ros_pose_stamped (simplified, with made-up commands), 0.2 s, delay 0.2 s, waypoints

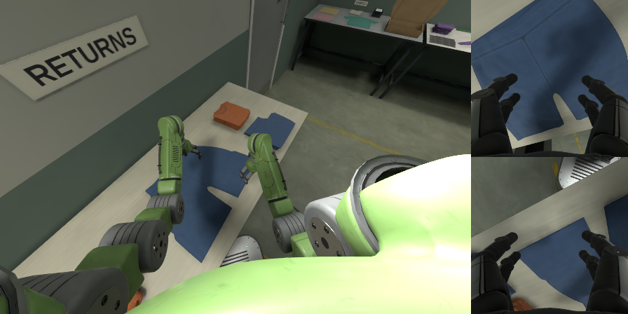R 421 -202 152, 0 -1 -100, -31 95 -1, 102, tips 18 -59 147, 18 60 147, -18 60 147, -18 -60 147. L 576 113 171, 0 0 -100, 31 -95 0, 103, tips 18 59 147, 18 -59 147, -18 -59 147, -18 59 147. Base. Head -15 58. Camera 101 -19 877, 51 -14 -85, -26 -97 0
right_pose: {position: {x: 0.4206, y: -0.2017, z: 0.1518}, orientation: {x: 0.158, y: -0.987, z: 0.005, w: 0.001}}
right_gripper: {position: 0.1024}
right_thumb: {thumb_x: 0.0184, thumb_y: -0.0585, thumb_z: 0.1467}
right_index: {index_x: 0.0184, index_y: 0.0599, index_z: 0.1469}
right_middle: {middle_x: -0.0184, middle_y: 0.0599, middle_z: 0.1469}
right_ring: {ring_x: -0.0184, ring_y: -0.0599, ring_z: 0.1469}
left_pose: {position: {x: 0.5756, y: 0.1130, z: 0.1708}, orientation: {x: 0.987, y: 0.158, z: -0.002, w: 0.002}}
left_gripper: {position: 0.1026}
left_thumb: {thumb_x: 0.0184, thumb_y: 0.0593, thumb_z: 0.1466}
left_index: {index_x: 0.0184, index_y: -0.0593, index_z: 0.1468}
left_middle: {middle_x: -0.0184, middle_y: -0.0593, middle_z: 0.1468}
left_ring: {ring_x: -0.0184, ring_y: 0.0593, ring_z: 0.1468}
base: {forward: 0.0000, left: 0.0000, turn_left: 0.000}
head: {pan: -0.260, tilt: 1.007}

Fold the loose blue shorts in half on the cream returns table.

right_pose: {position: {x: 0.3990, y: -0.1146, z: 0.1352}, orientation: {x: 0.179, y: -0.984, z: 0.001, w: 0.000}}
right_gripper: {position: 0.0875}
right_thumb: {thumb_x: 0.0184, thumb_y: -0.0493, thumb_z: 0.1467}
right_index: {index_x: 0.0184, index_y: 0.0522, index_z: 0.1469}
right_middle: {middle_x: -0.0184, middle_y: 0.0522, middle_z: 0.1469}
right_ring: {ring_x: -0.0184, ring_y: -0.0523, ring_z: 0.1469}
left_pose: {position: {x: 0.5789, y: 0.1715, z: 0.1574}, orientation: {x: 0.980, y: 0.198, z: -0.001, w: -0.001}}
left_gripper: {position: 0.0877}
left_thumb: {thumb_x: 0.0184, thumb_y: 0.0493, thumb_z: 0.1466}
left_index: {index_x: 0.0184, index_y: -0.0519, index_z: 0.1468}
left_middle: {middle_x: -0.0184, middle_y: -0.0519, middle_z: 0.1468}
left_ring: {ring_x: -0.0184, ring_y: 0.0519, ring_z: 0.1468}
base: {forward: 0.0000, left: -0.0001, turn_left: 0.000}
